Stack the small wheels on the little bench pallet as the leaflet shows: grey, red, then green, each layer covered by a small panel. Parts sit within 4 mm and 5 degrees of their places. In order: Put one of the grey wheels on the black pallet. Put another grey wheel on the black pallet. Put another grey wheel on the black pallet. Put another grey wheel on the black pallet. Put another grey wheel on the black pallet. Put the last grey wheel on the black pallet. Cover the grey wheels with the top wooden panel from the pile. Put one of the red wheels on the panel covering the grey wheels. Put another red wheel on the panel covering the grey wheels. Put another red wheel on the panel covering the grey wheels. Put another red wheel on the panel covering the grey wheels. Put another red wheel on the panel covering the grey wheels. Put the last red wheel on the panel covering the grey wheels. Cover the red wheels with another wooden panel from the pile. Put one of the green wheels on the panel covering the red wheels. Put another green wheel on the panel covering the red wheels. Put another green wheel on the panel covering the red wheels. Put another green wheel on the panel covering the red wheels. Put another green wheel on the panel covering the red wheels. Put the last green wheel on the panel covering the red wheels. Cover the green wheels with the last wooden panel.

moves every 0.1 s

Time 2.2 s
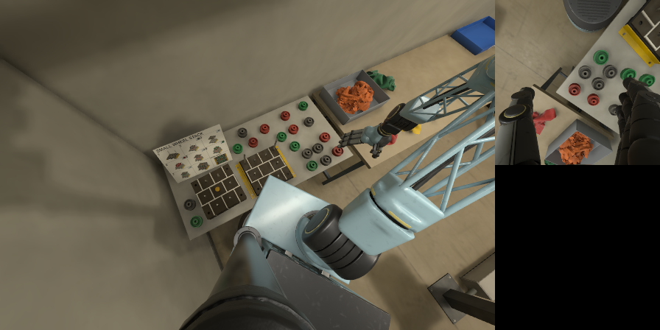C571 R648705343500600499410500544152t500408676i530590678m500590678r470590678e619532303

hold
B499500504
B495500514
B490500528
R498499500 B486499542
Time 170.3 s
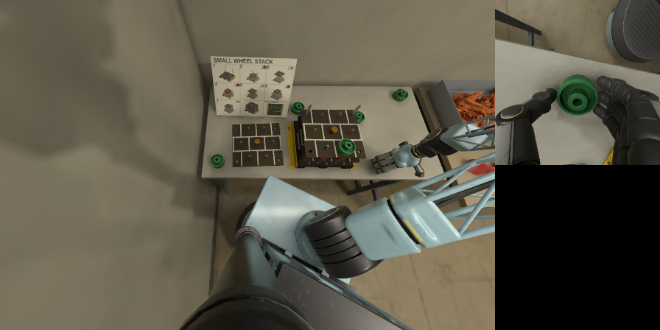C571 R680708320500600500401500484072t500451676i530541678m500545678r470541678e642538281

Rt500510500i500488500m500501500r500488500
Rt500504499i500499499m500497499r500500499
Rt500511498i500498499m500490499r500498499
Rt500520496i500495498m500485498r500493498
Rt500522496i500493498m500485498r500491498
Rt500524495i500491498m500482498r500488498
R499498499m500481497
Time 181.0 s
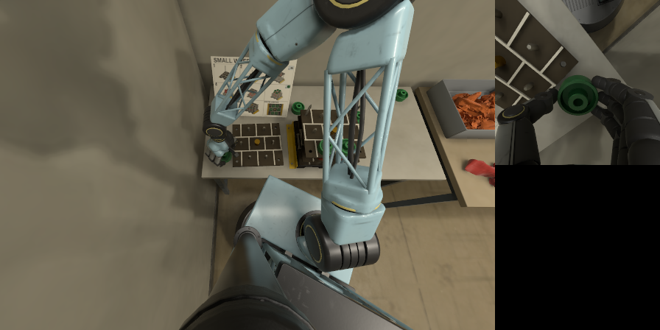C571 R474692331500600500428500431069t500454676i530533677m500547678r470537677e538530323

R549478510500503500500
R550480510500503500500
R550481510499504500500
R550481510499503500500
R550482510500503499500e531483474
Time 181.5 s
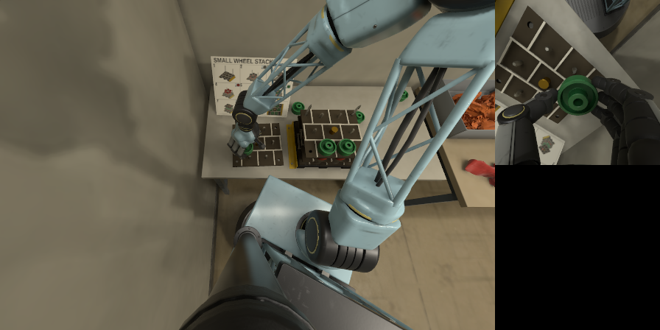C571 R501682336499600500424499435069t500454676i530533677m500547678r470537677e562520312

R549483509500503499500e518479467
R548482510500503500500e509479463
R550482511500503500500e506480463
R550482511501504499500e503483465
R549482510501504499500e505486469
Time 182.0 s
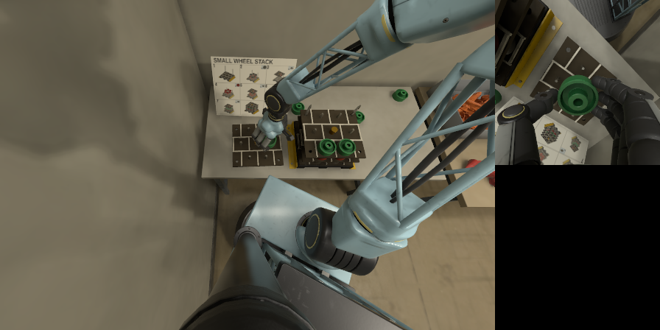C571 R527673341499600500420499440069t500454676i530533677m500547678r470537677e568509293

R549482510500503499500e512489473
R550481510500503499500e516492475
R551482510500503499500e516493477
R550481510501503500500e514495477
R551482510501503500500e512496479
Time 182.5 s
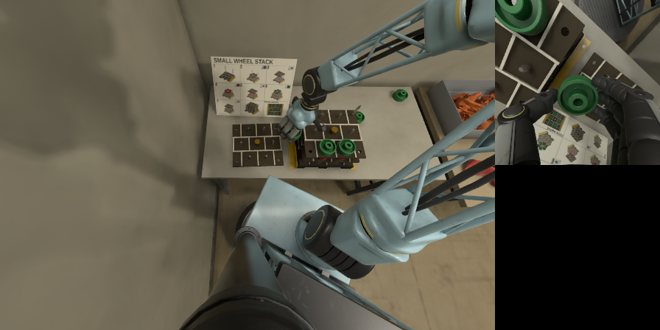C571 R555664346499600500417499445069t500454676i530533677m500547678r470537677e577504280

R551482510500503499500
R549485510500503499500
R546488510500503499500
R536494507500503499500
R524500504
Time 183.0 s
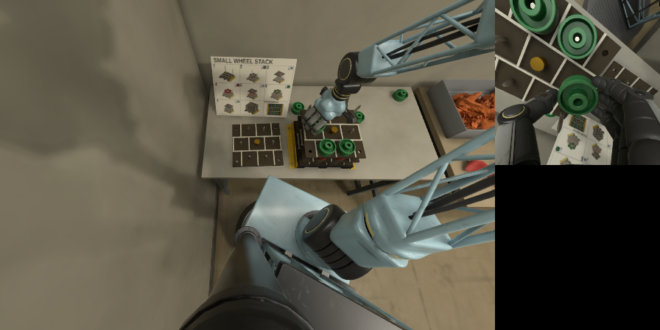C571 R578659351499600500414499449069t500454676i530533677m500546678r470537677e584504274

R511501502
hold
hold
hold
R501505500499500500500
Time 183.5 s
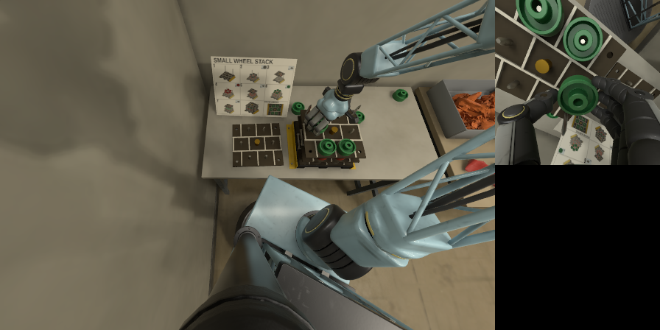C571 R580659351500600500414500449069t500454676i530533677m500546678r470537677e585504275

R501512500498500500500
R501516500
R500515499
R500514499
R500513500
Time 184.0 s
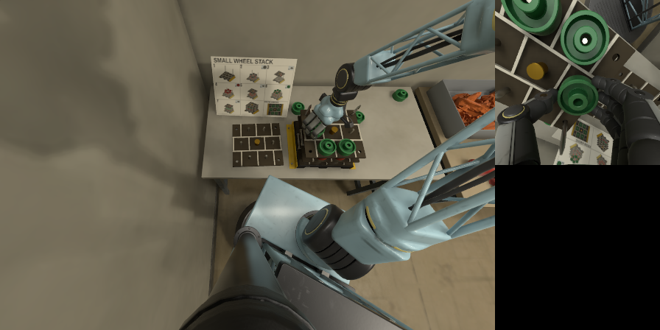C571 R580669351500600498414499449069t500454676i530533677m500546678r470537677e589508283

R500509500
R499504499
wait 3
R501500500t500512498i500496499m500491499r500494499
R501501500t500501500i500499500m500499500r500499500
Rt500499500i500501500m500501500r500501500
Rt500499500
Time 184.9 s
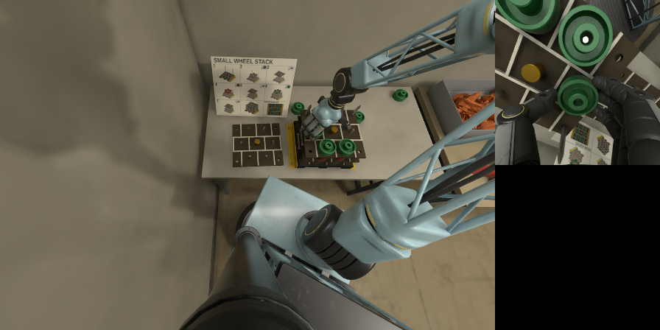C571 R580671351500600498414499449073t500453676i530535677m500549678r470539678e590509285

Rt500499500i500501500m500501500r500501500
Rt500499500i500501500r500501500
Rt500495500i500505500m500504500r500505500
R500499500t500490500i500515500m500509500r500513500
R500490500501500500500t500489500i500520500m500511500r500517500
R502479501502501500500t500489500i500519500m500511500r500515500
R509471507502503500500t500491500i500513500m500509500r500510500
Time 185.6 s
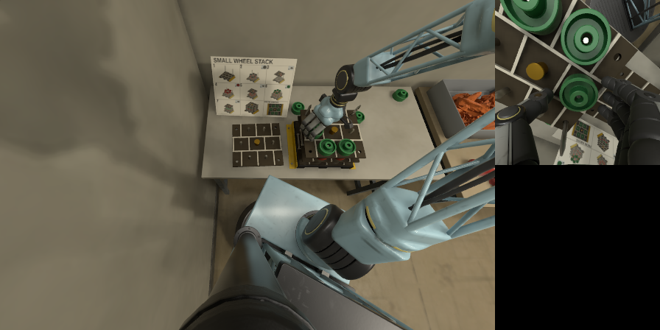C571 R580667351500600500414500450094t500442676i530553678m500560678r470555678e589507281

R517470517501505500500m500504500
R527479527500507500500t500498500m500501500
R534491534499509500500m500498500
R537501537499510500500
R537506537500511500500m500497500
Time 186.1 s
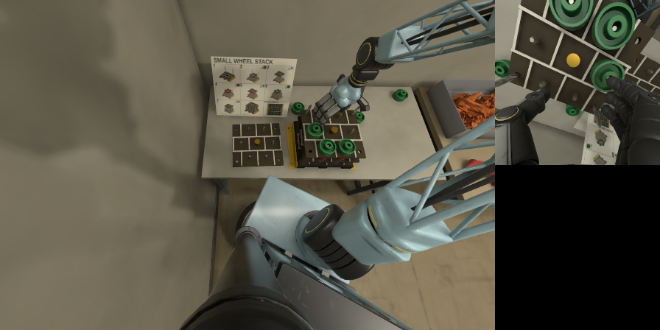C571 R595658366500600500407500462102t500438676i530560678m500563678r470560678e594509283

R537509536500511500500
R537510536501510500500
R537511536501510499500
R537510535501511499500
R536510536500511499500
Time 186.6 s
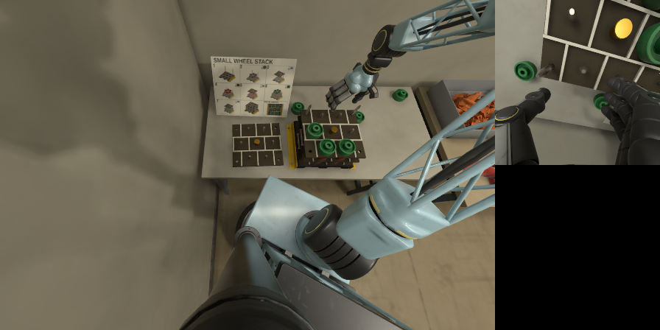C571 R615663386499600500402499482100t500438676i530560678m500561678r470560678e606521297

R538510535500510499500
R539511533501510499500
R541511529501510499500
R544511522501510499500
R547512513501511499500
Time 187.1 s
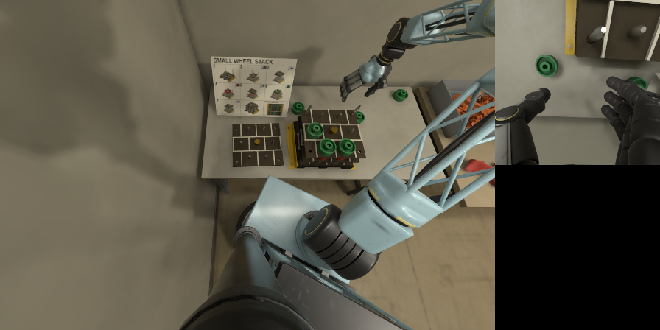C571 R637668402500600499400500501100t500438676i530560678m500561678r470560678e616535309

R547513498501511499500
R545516485501510500500
R537525481501510500500
R529535483501510499500
R517543488500510499500
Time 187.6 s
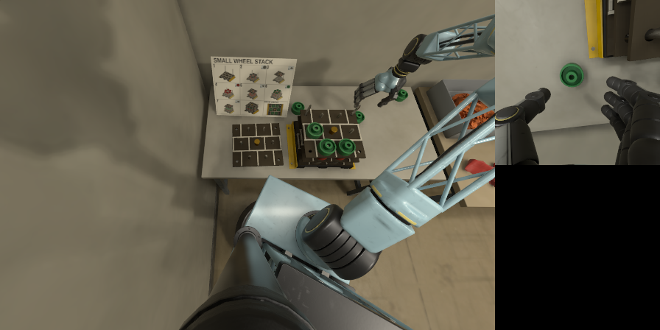C571 R658681397500600500402499521100t500438676i530560678m500561678r470560678e626544310

R509543493500509499500
R503534496500507500500
R501523499500504500500
R500511500501502499500
hold
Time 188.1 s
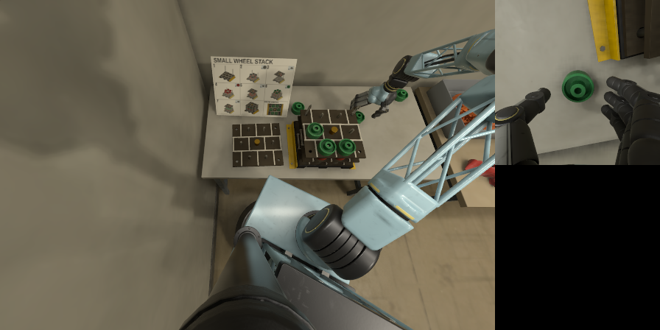C571 R661697395500600500405500532100t500438676i530560678m500561678r470560678e629551315

R499499499500500500500
hold
hold
R500500500
R500500499 B501500500
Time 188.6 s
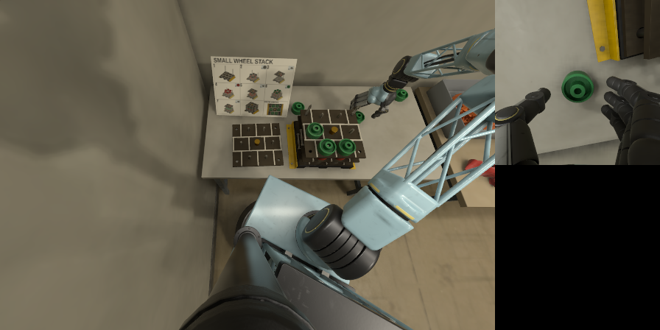C571 R661696395500600500405500532100t500438676i530560678m500561678r470560678e629551315

R499500497 B503500500
R498500496 B504500500
R497500495 B506500500
R496499493 B508500500
R496500492 B509500499
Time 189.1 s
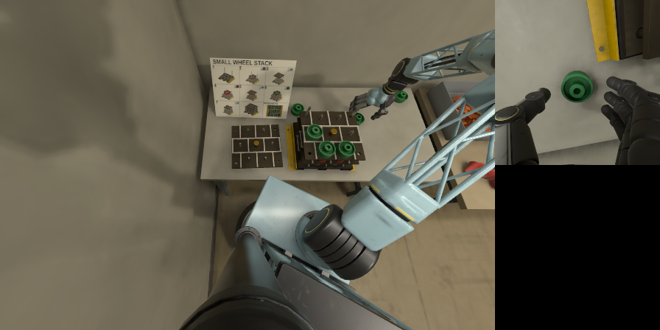C571 R659697392500600500405500532100t500438676i530560678m500561678r470560678e628549313

R496500490 B510500499
R496499489 B512500499
R493499489 B513500500
R493500488 B514500500
R493500486 B515500500
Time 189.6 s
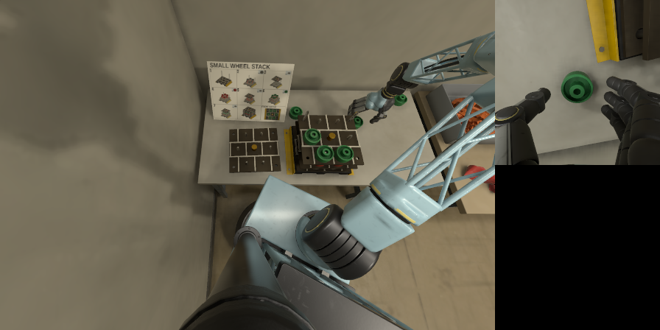C571 R656696386500600500405500532100t500438676i530560678m500561678r470560678e627546310

R493500486 B516500499
R493500486 B516500499
R493499485 B517500500
R493499485 B517500500
R493500486 B516500500
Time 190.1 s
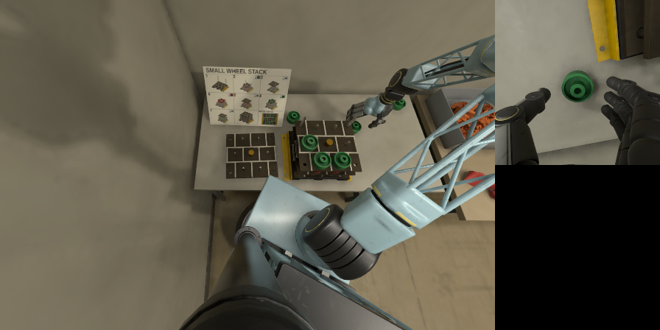C571 R652697378500600500405500532100t500438676i530560678m500561678r470560678e625541307

R492500485 B516500500
R493499486 B515500500
R494500487 B515500500
R494500487 B514500500
R494500489 B513500500
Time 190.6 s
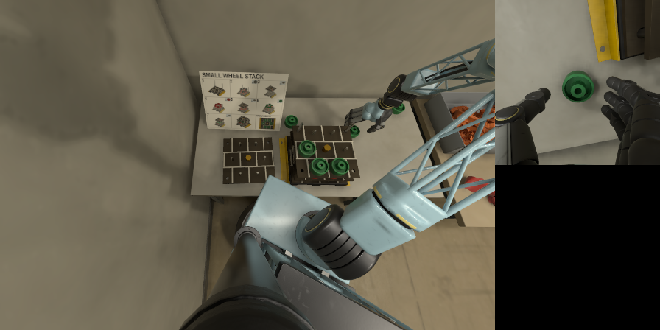C571 R649697370500600500405500532100t500438676i530560678m500561678r470560678e624537304

R494500490 B511500500
R495499491 B510500500
R496499492 B509500500
R497500494 B507500500
R498500496 B505500501
